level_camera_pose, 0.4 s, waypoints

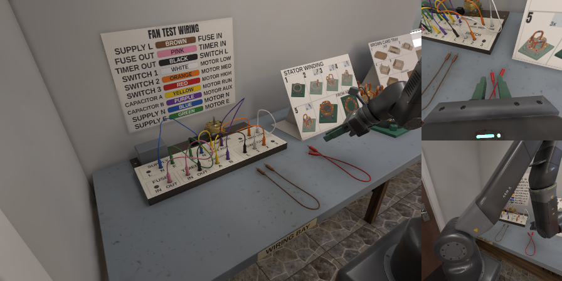R 377 425 718, -60 70 38, 59 7 80, 24. Base. Camera 1335, -4 49 87, 100 9 0
R594606429440570538559507580024 B500500500

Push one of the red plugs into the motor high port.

R597611427440571538554500584024
